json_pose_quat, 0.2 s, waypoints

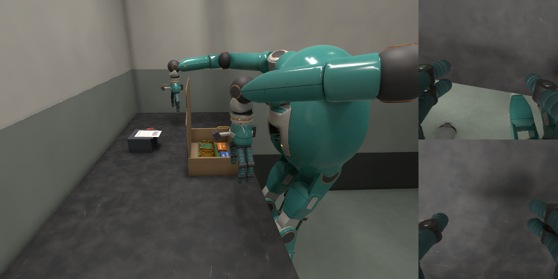R 542 -483 120, 0 -1 -100, 14 -99 1, 90, tips 0 -54 146, 12 53 147, -12 53 147. L 387 286 144, -1 0 -100, 2 -100 0, 83, tips 0 51 145, 12 -49 147, -12 -50 146. Base. Camera 574 819 495, -16 -89 -42, -98 18 1
{"right": {"position": [0.542, -0.483, 0.120], "rotation": [0.006, 0.998, 0.069, 0.001], "gripper": 0.090, "thumb": [0.000, -0.054, 0.146], "index": [0.012, 0.053, 0.147], "middle": [-0.012, 0.053, 0.147]}, "left": {"position": [0.387, 0.286, 0.144], "rotation": [0.001, 1.000, 0.009, -0.003], "gripper": 0.083, "thumb": [0.000, 0.051, 0.145], "index": [0.012, -0.049, 0.147], "middle": [-0.012, -0.050, 0.146]}, "base": [0.000, 0.000, 0.000]}

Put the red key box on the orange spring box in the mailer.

{"right": {"position": [0.541, -0.481, 0.122], "rotation": [0.007, 0.998, 0.069, 0.000], "thumb": [0.000, -0.055, 0.146]}, "left": {"position": [0.387, 0.287, 0.144], "rotation": [0.001, 1.000, 0.012, -0.004], "gripper": 0.084}, "base": [0.086, -0.003, 0.163]}
